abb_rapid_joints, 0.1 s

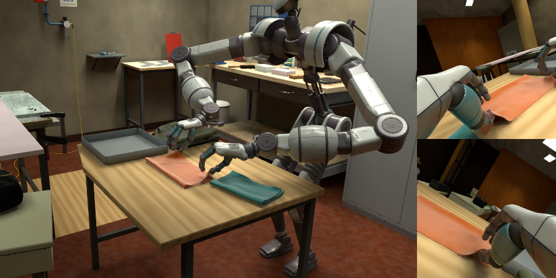R joints 102 47 -117 122 -18 -72 114, 679 -113 767, 52 8 -85, 85 4 53, 24, tips 22 36 153, 30 80 154, 6 80 154. L joints 47 56 -46 113 12 -16 59, 688 163 770, 38 -46 -80, -81 25 -53, 27, tips 21 -34 153, 30 -82 155, 5 -82 155. Torso joints 420. Base. Camera 1519 1389 1372, -53 -79 -31, -83 55 3
T_ROB_R: MoveAbsJ [101.7,47.3,-117.5,121.7,-18.1,-72.2,114.1], vmax, fine, tool0;
T_ROB_R: g_MoveTo 23.7;
T_ROB_R: Set_thumb [21.7,35.8,153.2];
T_ROB_R: Set_index [30.0,80.0,154.3];
T_ROB_R: Set_middle [5.9,79.8,154.2];
T_ROB_L: MoveAbsJ [46.6,56.4,-45.8,113.0,11.6,-15.9,59.2], vmax, fine, tool0;
T_ROB_L: g_MoveTo 27.1;
T_ROB_L: Set_thumb [21.4,-34.4,153.4];
T_ROB_L: Set_index [29.5,-82.0,154.6];
T_ROB_L: Set_middle [5.5,-81.8,154.5];
Set_torso [420.2];
Set_base [0.0,0.0,0.0];

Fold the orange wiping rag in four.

T_ROB_R: MoveAbsJ [102.3,47.7,-117.3,122.5,-16.5,-71.9,113.6], vmax, fine, tool0;
T_ROB_R: g_MoveTo 33.5;
T_ROB_R: Set_thumb [21.7,29.9,153.2];
T_ROB_R: Set_index [30.0,86.0,154.3];
T_ROB_R: Set_middle [5.9,85.9,154.2];
T_ROB_L: MoveAbsJ [47.8,57.3,-46.9,114.4,12.1,-18.4,59.8], vmax, fine, tool0;
T_ROB_L: g_MoveTo 32.9;
T_ROB_L: Set_thumb [21.4,-30.4,153.4];
T_ROB_L: Set_index [29.5,-86.0,154.6];
T_ROB_L: Set_middle [5.5,-85.8,154.5];
